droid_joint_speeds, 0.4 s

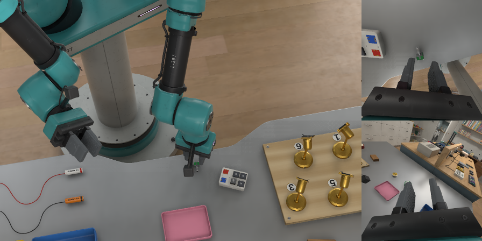R joints 5 29 134 -11 -64 -49, 623 -301 296, 98 13 -12, 18 -83 52, 31. L joints -23 65 93 -33 35 -1, 645 -32 41, 0 0 -100, -81 -59 0, 30. Camera 1292 -445 1398, -47 27 -84, 54 84 -3

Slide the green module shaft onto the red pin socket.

[0.31, 0.08, -0.10, -1.07, 0.06, 0.18, 0.68, 0.01, 0.03, 0.01, -0.04, -0.03, 0.70, 0.68]
